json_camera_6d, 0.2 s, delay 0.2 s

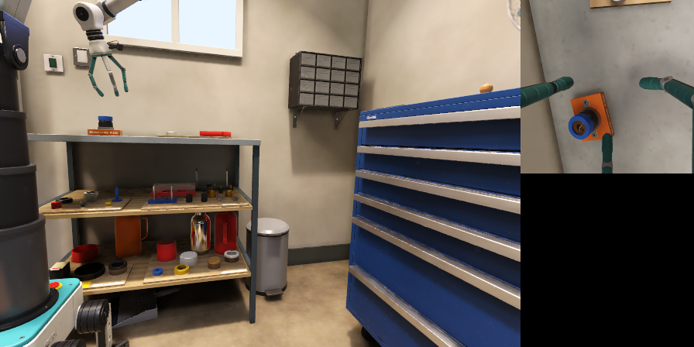R -631 -352 1136, 10 89 45, -43 45 -79, 99, tips 0 -57 200, 48 28 200, -48 28 200. Base. Camera 849, 3 -99 -13
{"arm": {"position": [-0.631, -0.352, 1.136], "rotation": [0.898, 0.110, -0.427, -0.428, 0.447, -0.785], "gripper": 0.099, "thumb": [0.000, -0.057, 0.200], "index": [0.048, 0.028, 0.200], "middle": [-0.048, 0.028, 0.200]}, "base": [0.000, 0.000, 0.000]}

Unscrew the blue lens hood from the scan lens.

{"arm": {"position": [-0.730, -0.364, 1.229], "rotation": [0.479, 0.505, -0.718, -0.862, 0.114, -0.494], "gripper": 0.112, "thumb": [0.000, -0.063, 0.200], "index": [0.054, 0.032, 0.200], "middle": [-0.054, 0.032, 0.200]}, "base": [0.000, 0.000, 0.000]}
